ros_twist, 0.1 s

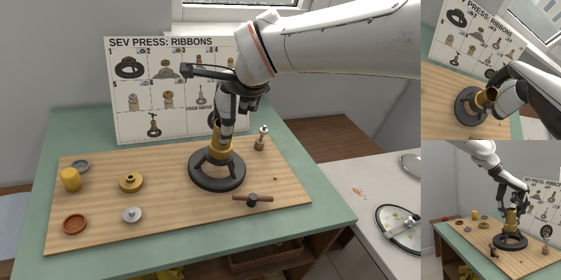R 763 -134 155, -1 1 -100, 89 -45 -1, 41, tips 21 33 177, 33 96 178, 9 96 178, -14 61 79, -31 60 72. Camera 343 163 559, 64 -40 -65, -46 -88 10

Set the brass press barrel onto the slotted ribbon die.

twist: {linear: {x: 0.001, y: 0.002, z: 0.005}, angular: {x: 0.02, y: 0.01, z: -1.18}}
gripper: {position: 0.026}
thumb: {thumb_x: 0.000, thumb_y: 0.000, thumb_z: 0.000}
index: {index_x: 0.000, index_y: 0.000, index_z: 0.000}
middle: {middle_x: 0.000, middle_y: 0.000, middle_z: 0.000}
ring: {ring_x: 0.000, ring_y: 0.000, ring_z: 0.000}
little: {little_x: 0.000, little_y: 0.000, little_z: 0.000}
